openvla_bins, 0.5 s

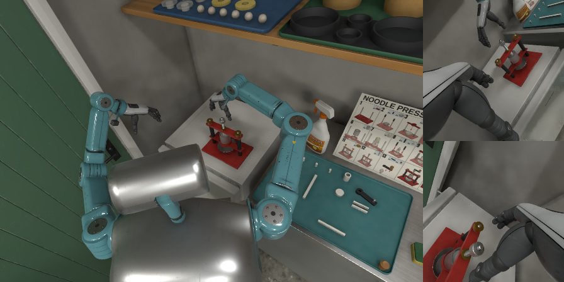R 44 -130 1110, 15 64 76, -67 -49 55, 96, tips 15 -9 124, 24 103 125, 7 104 125. L -283 -68 1058, 16 64 76, -83 50 -25, 96, tips 15 12 123, 21 -106 124, 4 -106 125. Base. Camera 986, -15 -64 -76

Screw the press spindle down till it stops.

129 133 134 128 128 128 123 128 143 128 128 110 128 128 112 128 128 128 128 128 128 128 255 128 128 128 128 128 128 128 128 128 128 128 128
